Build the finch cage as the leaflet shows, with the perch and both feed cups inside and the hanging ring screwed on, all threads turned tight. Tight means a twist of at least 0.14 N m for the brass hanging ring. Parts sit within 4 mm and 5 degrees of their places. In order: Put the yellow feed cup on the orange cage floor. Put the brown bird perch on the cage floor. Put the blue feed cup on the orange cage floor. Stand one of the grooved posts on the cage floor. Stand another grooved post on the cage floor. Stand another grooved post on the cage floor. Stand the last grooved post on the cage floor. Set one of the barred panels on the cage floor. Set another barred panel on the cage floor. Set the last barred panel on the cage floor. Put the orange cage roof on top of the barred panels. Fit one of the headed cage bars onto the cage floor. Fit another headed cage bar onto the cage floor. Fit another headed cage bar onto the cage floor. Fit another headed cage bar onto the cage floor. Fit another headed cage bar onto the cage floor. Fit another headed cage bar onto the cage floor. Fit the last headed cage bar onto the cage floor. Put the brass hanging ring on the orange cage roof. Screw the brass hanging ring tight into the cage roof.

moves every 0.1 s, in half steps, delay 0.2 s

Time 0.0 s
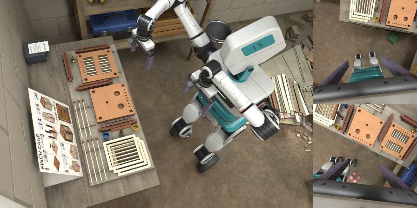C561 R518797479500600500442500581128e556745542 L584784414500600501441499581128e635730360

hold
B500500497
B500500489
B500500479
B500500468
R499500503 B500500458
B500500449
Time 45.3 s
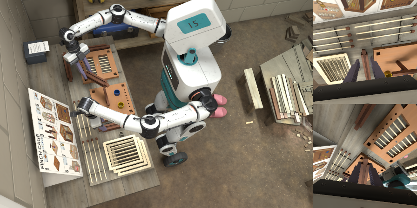C561 R449831470535589472569496572030e483777537 L474847403524597508469500595042e529775374

R520482502506530478500
R520482502506530478500
R519484501506528478500
R520486498507528475500
R520486495507528475500
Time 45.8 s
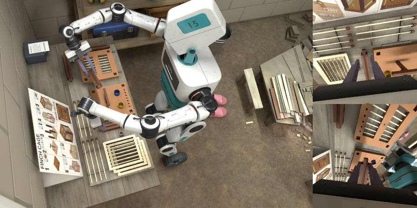C561 R454826471544583465584476549030e483777539 L474847403524597508469500595042e529775374

R519486496508528477500
R520486498509528476500
R519486496509528476500
R519488493509526476500
R519488493508526474500
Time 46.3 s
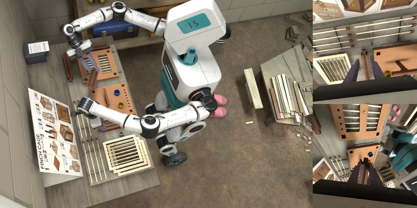C561 R460822470552574458585453523030e484778543 L474847403524597508469500595042e529775374

R519488493508526474500
R519488493508526474500
R518490492508526474500
R518490492508526474500e507496519
R520490491508524474500
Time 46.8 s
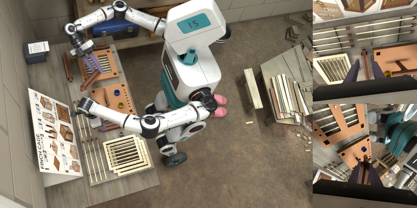C561 R465819468557565450574433497030e485779547 L474847403524597508469500595042e529775374

R519490489508524474500
R516492488510524473500
R515490487510524473500
R515492487510524473500
R515492487509522472500
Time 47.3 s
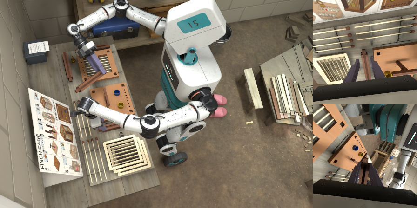C561 R470817465560556442551418474030e487779552 L474847403524597508469500595042e529775374

R513492486507522473500
R512492484507522473500
R511492482508522470500
R508492482508522470500
R508492482508520470500
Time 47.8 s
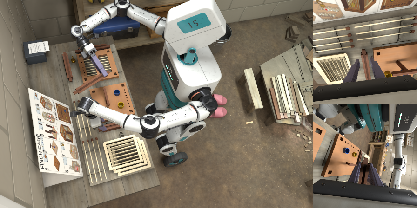C561 R473815460560545433520411459030e489781555 L474847403524597508469500595042e529775374

R503492482508520470500
R496490481508520470500
R491488484505520469500
R489486488505518469500
R486486492505518469500e502498503
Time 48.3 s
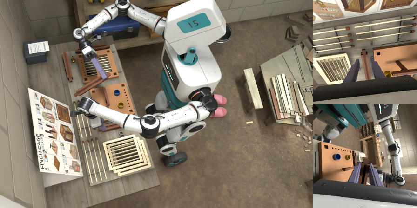C561 R474812455557533425485414451030e490782557 L474847403524597508469500595042e529775374

R483484494505518469500
R482484497506516466500
R482486497505516465500
R483486498503516466500
R482486501503514468500
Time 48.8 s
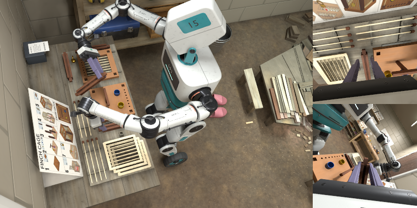C561 R470808453552520417451427452030e490783558 L474847403524597508469500595042e529775374

R489492502501508481500
R496498500
hold
hold
R492494502501504486500
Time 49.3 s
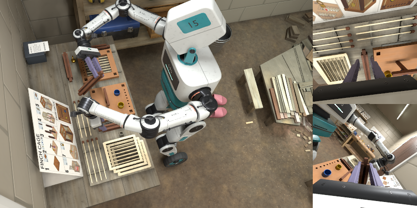C561 R467806453548511413435438456030e491785560 L474847403524597508469500595042e529775374

R483488503504510470500
R480486505505512465500
R480486505508512465500
R480488505510512466500
R480488505510512466500
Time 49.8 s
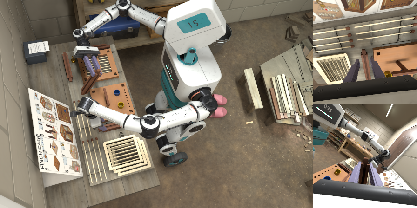C561 R463804454544504410420455459030e491786560 L474847403524597508469500595042e529775374

R478488506510510466500
R477492509510510466500
R479498508509510467500e506490506
R485506506508510470500
R493520504506506483500
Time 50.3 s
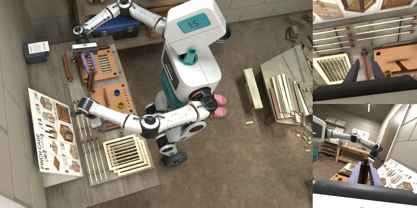C561 R457801456535501406407488465030e492785563 L474847403524597508469500595042e529775374

R497530502
R498520501
R500506500500500500500
hold
hold
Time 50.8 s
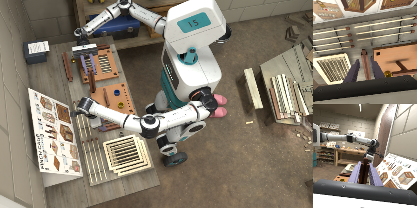C561 R455806457531500405405500469030e493785563 L474847403524597508469500595042e529775374

hold
R500508500499498498500 L500518500
R500514500497498499500 L500536500
R500520500 L500548500
R500522500 L500548500
R502522499 L500540500
R502522499 L500530500
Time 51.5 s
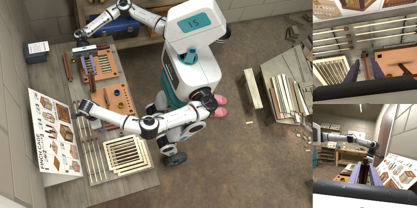C561 R455809457532499405405500468030e492787562 L474854403524597508469500595042e528778374

R500514500 L500516500
hold
R500502500
L500500500
R500502500500500500520 L500500500500500500460
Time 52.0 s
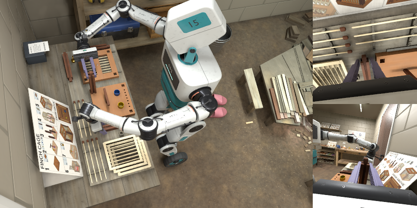C561 R456813457532499405405500468030e492789562 L474860403524597508469500595042e528782374

L500500500500500500460
L500500500500500500460
hold
hold
hold
hold
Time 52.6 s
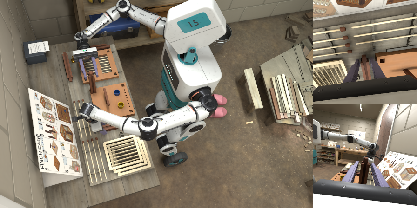C561 R456813457532499405405500468050e492789561 L474861403524597508469500595042e528782374

L500500500500500500461
hold
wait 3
R493500520 L500480500
R485500541 L500460500
R482502557501500502500 L500448500499500503500
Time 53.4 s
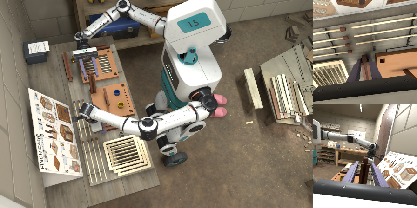C561 R456813457532499405405500468050e492789561 L474860403524597508469500595029e528782374

R486504559505498504500 L500446500499500505500
R495510559510492513500 L498442501495500515500
R504516555517486522500 L498440504490500527500e531442466
R513518550520482527500e501472502 L497440506489500532500e539440464
R517518550520482527500e501470502 L500440507489500532500e539442471
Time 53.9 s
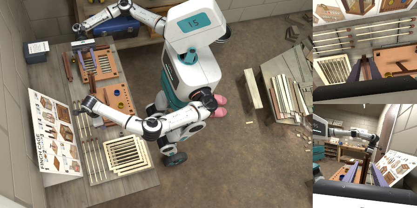C561 R452815473536506407407495464050e494788565 L474846404515599504469501595029e531773370

R517520550518480527500 L498442508489500532500e537448476
R517522550518478527500 L497444506489500532500
R518520547516478528500 L497446506490502534500
R519520545513478527500 L499448505490502534500
R519520545513478527500 L498450504489500532500
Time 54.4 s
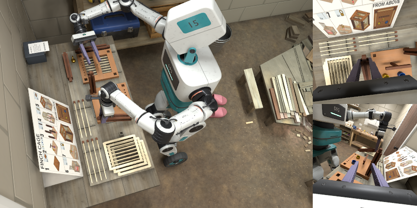C561 R457820486547533418419480446050e495782566 L473829406482598493469501595029e541758362

R517520546513476527500 L496450505487500533500
R515520547513476527500 L494452506488500535500
R515518547512476528500 L494454506490500534500
R513516546510476529500 L495456507490500534500
R511516547509476527500 L493458508488500535500
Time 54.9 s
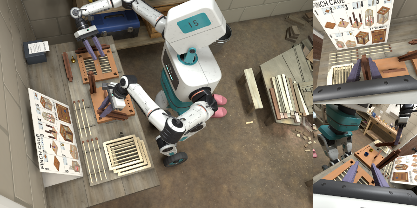C561 R462826499551556434439469427050e497778568 L472816407450585483469501595029e549749359

R510518550511476526500 L491460512488500535500
R508518551512476528500 L490462515488500535500
R508518551510478529500 L488466516488500535500
R507516549510478529500 L486472520488500535500e482484533
R507518549512478528500 L486476524488500535500
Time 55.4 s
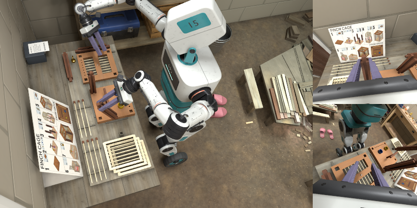C561 R465831513546575452467464413050e502775574 L470805410425561474468501595029e551743361

R508518551512478528500 L486484524490500534500
R508518551512478528500 L489498520490500534500
R507518552513478527500 L491508517489500529500
R507518552516478528500 L496520509494500517500
R506518550516480528500 L499528503
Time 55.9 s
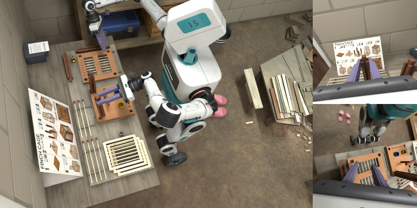C561 R467836527532590469496469405050e511776582 L466801416410531470468500595029e544742372

R506520550516480528500 L500520500
R505520553518480527500 L500508500500500500500
R505522553518480524500
R506526547520482523500
R505530532516488516500
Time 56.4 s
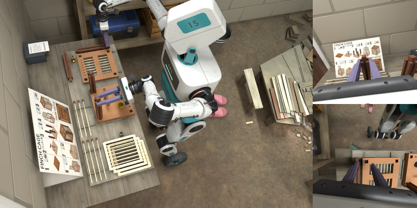C561 R468841541510599489521487403050e522781590 L466805417408525469468500595029e538746376

R501530518509492508500
R501520509505496504500
hold
hold
hold
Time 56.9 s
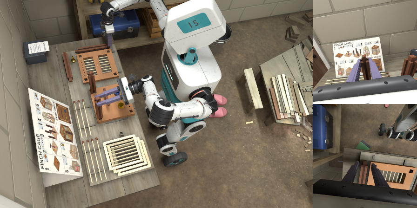C561 R469847548500600500530500405050e529785594 L466806417408526469468500595029e538746376

R500500500500500500475 L501506502
L501512502501502502500
L501514502
L502516499500500500500
L500518500
R500502500 L500524500
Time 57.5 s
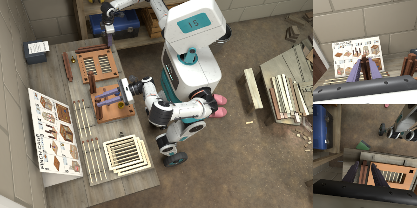C561 R469847548499600500530500405044e529785594 L466807417408525470469499595029e537747377

R499520498499502498500 L499534498
R498538497 L499540498
R496548498 L499542498
R497548499
R499542498
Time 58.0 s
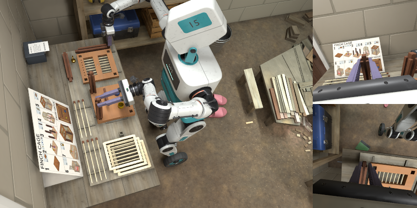C561 R470851547500600499530499404025e529785594 L466809417407521469469500595030e535749378

R497532499
R497518499
hold
hold
hold
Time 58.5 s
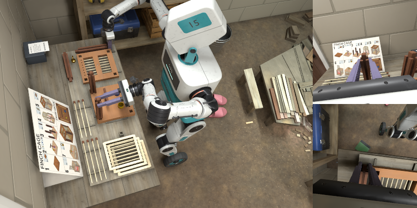C561 R470861548500600500530500404025e528785593 L466810417407521469468500595029e535750379

hold
hold
R494502497
hold
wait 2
L501512497
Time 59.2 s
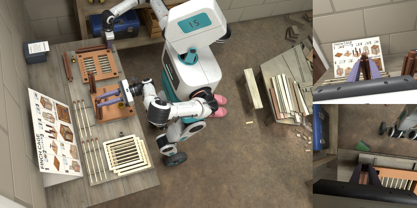C561 R469861547500600499530499404025e528785593 L466810417407521469468500595029e535750379

L501496497
L499482498
L500468500
L503480501
R500500500
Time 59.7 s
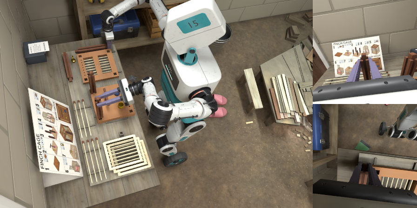C561 R469861547500600499530499404025e528785593 L466807417408525470469500595029e537748377

hold
hold
hold
R500500500500500500475
hold
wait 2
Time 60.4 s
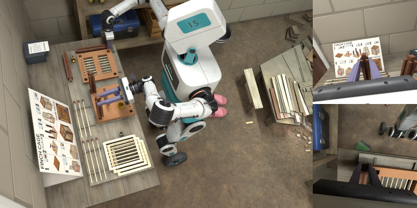C561 R469861547500600499530499404025e528785593 L466806417408525470469500595029e538746376

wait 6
R503502501
hold
hold
R503484501
R503464501
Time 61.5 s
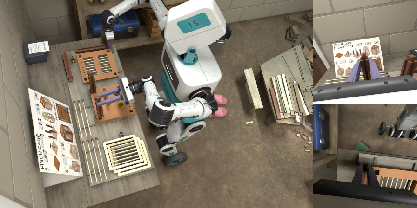C561 R469861547500600499530500404015e528785593 L466806417408525470469500595029e538746376

R501452497497500499500
R500448493496502498500
R508448477493508492500
R515450459488512486500
R521452444482516481500
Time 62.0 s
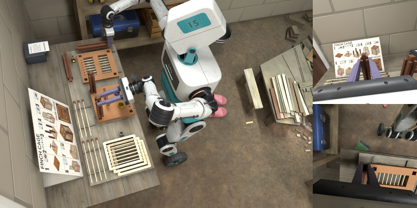C561 R470852547501600498529498404015e529785594 L466806417408525470469500595029e538746376

R524452438481518479500e474478487 Le500500500
R525452435483518478500
R526450437483520475500
R528452437483520475500
R527452438484520477500
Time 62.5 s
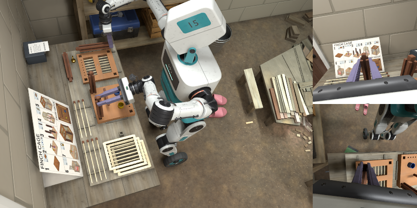C561 R475838532517597482512480403015e522780590 L466806417408525470469500595029e538746376

R527452438486520476500
R527452438488520475500
R527452438488520475500
R527452438488522475500
R527454438488522475500e490486490
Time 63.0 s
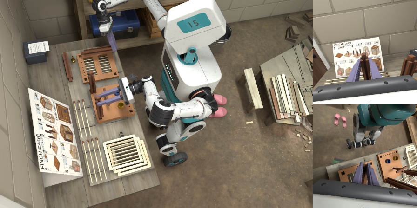C561 R483825514534587464487467407015e516776587 L466806417408525470469500595029e538746376

R524456442489520476500e493486492
R519466452492516482500
R515476466494512485500
R508486482
hold
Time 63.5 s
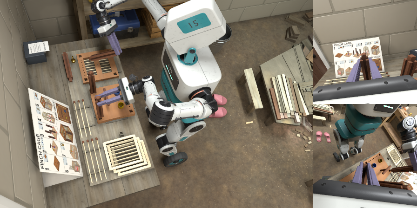C561 R489813498544574449462464415015e514773584 L466806417408525470469500595029e538746376

hold
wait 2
L500506500
L499514498499500503500
L499516498
L500512500499500503500
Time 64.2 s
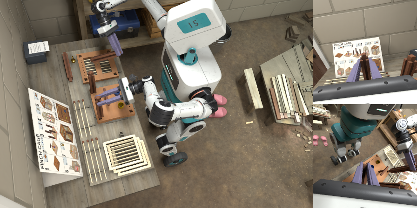C561 R490811496545571447459464417015e513773584 L466806417408525470469500595029e538747376

L500508500
L500502500
hold
R500500500
hold
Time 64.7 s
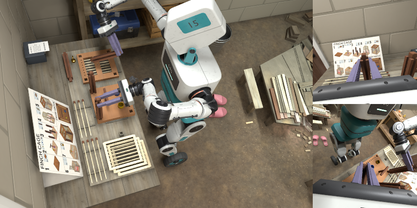C561 R490811496545571447459464416015e513773584 L466809417408523469469500595029e536749378

hold
L503500501
L503502501
L500504500
L500506500
L500508500
L500510500
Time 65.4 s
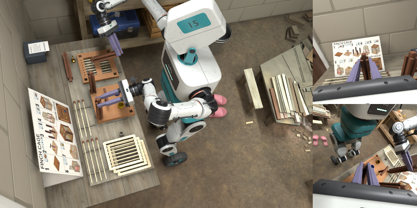C561 R490811496545571447459464416015e513773584 L466810417408523470469500595029e536749378

L500514500
L500518500
L500518500
L500514500
L502508499
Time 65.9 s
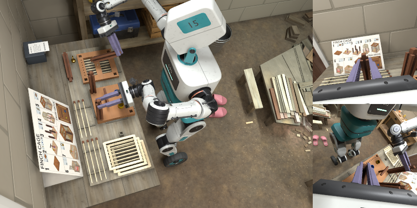C561 R490811496545571447459464416015e513773584 L466813417408523470469500595029e534751378

hold
L500504500
hold
L500504500499500498516
hold
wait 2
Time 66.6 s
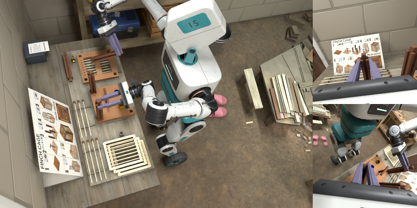C561 R490811496545571447459464416015e513773584 L466815417408523469469500595029e533752379

hold
hold
hold
hold
L517494506
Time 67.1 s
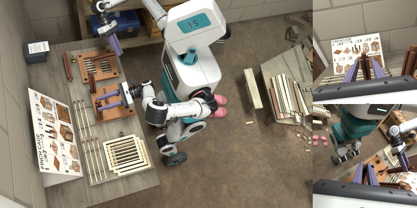C561 R490811496545571447459464416015e513773584 L466815417408523469469500595045e533752379

L538490513
L550486519502500499500e501478522
R501498497499502498500 L552484518502500496500e506472522
R508488482494506494500 L534478515504498484500e521470492
R514474460491510489500 L517474509506498471500
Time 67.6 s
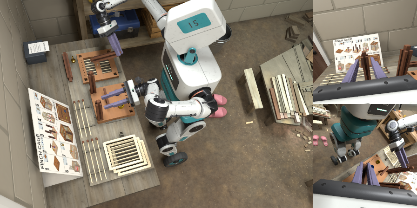C561 R490811496546571446458464417015e513773584 L475813420408524470469500595045e534750381

R523466436489516481500 L515482489510500466500
R530464420485518474500 L520498470510502466500
R531462413484520472500 L522514457510502466500
R531464413483522471500 L524526454509500464500
R533466416483520471500e492498493 L526532453511500463500
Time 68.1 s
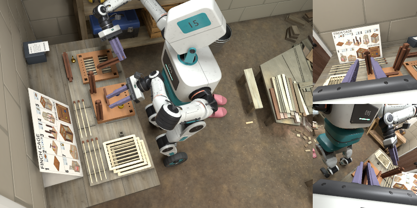C561 R496804481549557434442464426015e512773583 L481809417418551473469501595045e544743371

R532466419483520471500e491498492 L525536451512500465500
R530468420486522471500e491500492 L524538449510500466500
R528472424487520470500e487502489 L523540448509500464500
R525480423485520470500e482506485 L520540447509500464500
R521488421485520470500 L516542444509500464500
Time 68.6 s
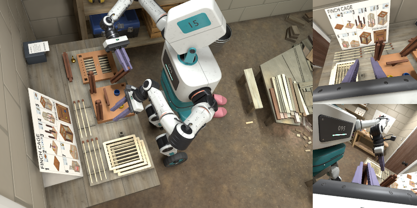C561 R505795458547533418421474444015e508772580 L488819404440577479470502595045e558748353

R517496418485520470500 L515542443509498464500
R515504418486520471500 L513542442509498464500
R514514425487520473500 L511542438510498466500
R511524436488518475500 L508542438510498466500
R507532461491510484500 L504544440510498466500
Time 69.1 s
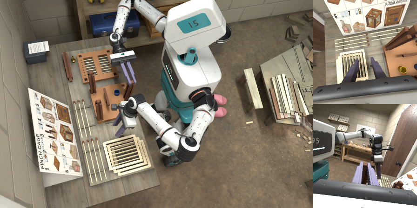C561 R510793436537508408408492462015e500777572 L492830388470595488470503595045e564756344

R502534487497504495500 L500544440510498466500e477520504
R500522500 L499546443510498466500
L498546448511498468500
L496544465508500477500
L497536483503500489500
